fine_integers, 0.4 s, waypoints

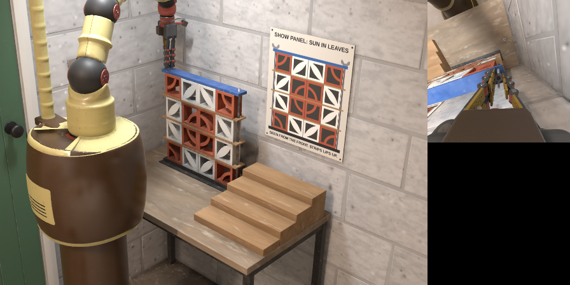R 651 373 479, 0 0 -100, 21 98 0, 18. Base. Camera -917 -1638 1255, 61 67 -41, 74 -67 1
65055,37312,47884,-3381,-31194,-6,1764,0,0,0

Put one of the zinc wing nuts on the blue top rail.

65079,37326,47647,-5018,-30999,-45,835,23,-6,0
